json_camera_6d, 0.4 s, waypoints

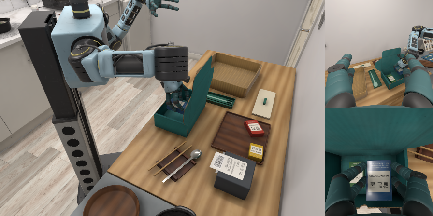R 84 -18 982, 40 82 41, -47 57 -67, 50, tips 19 -33 131, 19 33 131, -19 34 131, -19 -34 131. L 19 -490 1080, 62 56 -55, -78 44 -45, 112, tips 19 66 131, 19 -66 131, -19 -66 131, -19 66 131. Base. Camera 730, 0 -76 -65
{"right": {"position": [0.084, -0.018, 0.982], "rotation": [0.785, -0.076, -0.614, -0.473, 0.567, -0.675], "gripper": 0.050, "thumb": [0.019, -0.033, 0.131], "index": [0.019, 0.033, 0.131], "middle": [-0.019, 0.034, 0.131], "ring": [-0.019, -0.034, 0.131]}, "left": {"position": [0.019, -0.490, 1.080], "rotation": [0.008, -0.708, -0.706, -0.781, 0.436, -0.447], "gripper": 0.112, "thumb": [0.019, 0.066, 0.131], "index": [0.019, -0.066, 0.131], "middle": [-0.019, -0.066, 0.131], "ring": [-0.019, 0.066, 0.131]}, "base": [0.000, 0.000, 0.000]}

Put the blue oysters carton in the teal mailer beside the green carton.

{"right": {"position": [0.087, 0.032, 1.022], "rotation": [0.786, -0.076, -0.614, -0.472, 0.567, -0.674], "gripper": 0.050, "thumb": [0.019, -0.033, 0.131], "index": [0.019, 0.033, 0.131], "middle": [-0.019, 0.020, 0.129], "ring": [-0.019, -0.019, 0.129]}, "left": {"position": [0.019, -0.490, 1.080], "rotation": [0.007, -0.708, -0.706, -0.781, 0.437, -0.445], "gripper": 0.112, "thumb": [0.019, 0.066, 0.131], "index": [0.019, -0.066, 0.131], "middle": [-0.019, -0.066, 0.131], "ring": [-0.019, 0.066, 0.131]}, "base": [0.000, 0.000, 0.000]}
